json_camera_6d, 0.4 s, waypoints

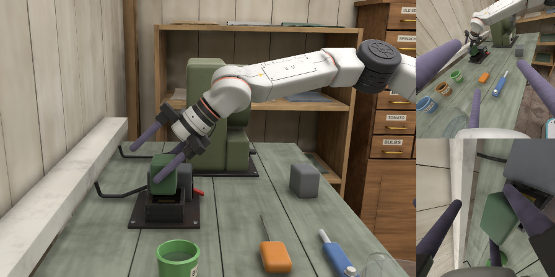R -128 56 898, -73 66 17, 32 11 94, 89. L 319 29 553, -59 -12 80, 81 -11 58, 116. Camera 428, 2 -96 -27
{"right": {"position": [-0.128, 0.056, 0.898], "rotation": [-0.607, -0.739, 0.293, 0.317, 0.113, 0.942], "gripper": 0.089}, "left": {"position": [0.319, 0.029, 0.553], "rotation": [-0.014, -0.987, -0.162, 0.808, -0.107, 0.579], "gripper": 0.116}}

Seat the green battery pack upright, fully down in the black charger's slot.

{"right": {"position": [-0.125, 0.073, 0.901], "rotation": [-0.609, -0.736, 0.296, 0.319, 0.114, 0.941], "gripper": 0.080}, "left": {"position": [0.319, 0.029, 0.553], "rotation": [-0.013, -0.987, -0.161, 0.808, -0.105, 0.580], "gripper": 0.116}}
